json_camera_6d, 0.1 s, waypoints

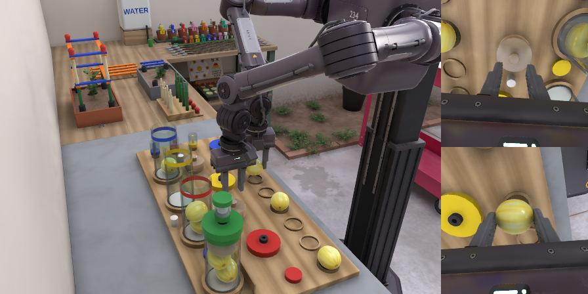R 106 57 1221, 1 87 49, 99 -6 10, 53. L 34 110 1049, 1 87 49, -93 19 -32, 34. Base. Camera 727, -1 -87 -49
{"right": {"position": [0.106, 0.057, 1.221], "rotation": [-0.123, -0.488, 0.864, 0.992, -0.065, 0.104], "gripper": 0.053}, "left": {"position": [0.034, 0.110, 1.049], "rotation": [0.374, 0.455, -0.808, -0.927, 0.192, -0.321], "gripper": 0.034}, "base": [0.000, 0.000, 0.000]}

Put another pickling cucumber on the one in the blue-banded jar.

{"right": {"position": [0.089, 0.032, 1.210], "rotation": [-0.113, -0.487, 0.866, 0.994, -0.058, 0.097], "gripper": 0.051}, "left": {"position": [0.034, 0.110, 1.049], "rotation": [0.375, 0.458, -0.806, -0.927, 0.185, -0.326], "gripper": 0.031}, "base": [0.000, 0.000, 0.000]}
